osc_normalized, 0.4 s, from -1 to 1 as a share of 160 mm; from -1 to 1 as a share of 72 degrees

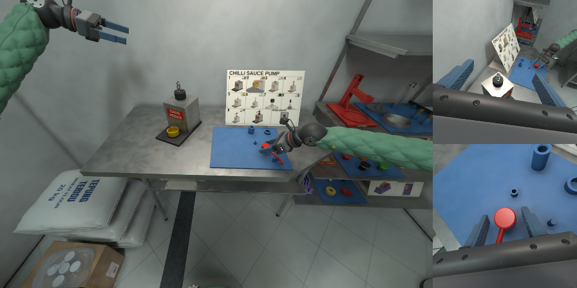R 682 -206 40, 41 59 -70, 82 -57 0, 60. L 812 360 454, 33 -89 -32, -94 -31 -13, 110. Base. Camera 145 4 541, 74 3 -67, 4 -100 0

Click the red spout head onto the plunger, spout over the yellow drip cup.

[0.000, 0.002, -0.006, 0.000, 0.000, 0.000, 0.63, 0.000, 0.000, 0.000, 0.000, 0.000, 0.000, -1.00, 0.000, 0.000, 0.000]
